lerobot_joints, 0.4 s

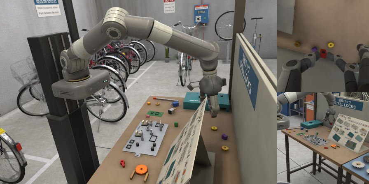R joints 15 60 44 73 -64 67 -96, 754 119 128, 11 2 -99, -37 93 -2, 14, tips 0 -19 175, 30 99 175, 0 18 178, -30 98 174. Torso joints 851. Base. Camera 874 -759 599, -47 80 -38, 88 47 -10
{"j1.pos": 15.2, "j2.pos": 60.2, "j3.pos": 44.2, "j4.pos": 73.3, "j5.pos": -63.8, "j6.pos": 67.1, "j7.pos": -95.7, "grip.pos": 9, "thumb_x.pos": 0.0, "thumb_y.pos": -18.8, "thumb_z.pos": 175.5, "index_x.pos": 30.3, "index_y.pos": 99.1, "index_z.pos": 174.7, "middle_x.pos": 0.0, "middle_y.pos": 18.2, "middle_z.pos": 177.7, "ring_x.pos": -30.3, "ring_y.pos": 98.4, "ring_z.pos": 174.4, "t1.pos": 851.2, "forward.pos": 0.0, "left.pos": 0.0, "turn_left.pos": 0.0}

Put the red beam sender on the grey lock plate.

{"j1.pos": 25.6, "j2.pos": 50.2, "j3.pos": 45.7, "j4.pos": 95.8, "j5.pos": -63.4, "j6.pos": 59.4, "j7.pos": -86.6, "grip.pos": 0, "thumb_x.pos": 0.0, "thumb_y.pos": -14.6, "thumb_z.pos": 174.1, "index_x.pos": 30.3, "index_y.pos": 94.7, "index_z.pos": 176.2, "middle_x.pos": 0.0, "middle_y.pos": 10.3, "middle_z.pos": 175.2, "ring_x.pos": -30.3, "ring_y.pos": 95.3, "ring_z.pos": 176.1, "t1.pos": 852.7, "forward.pos": 0.1, "left.pos": 0.0, "turn_left.pos": 0.0}
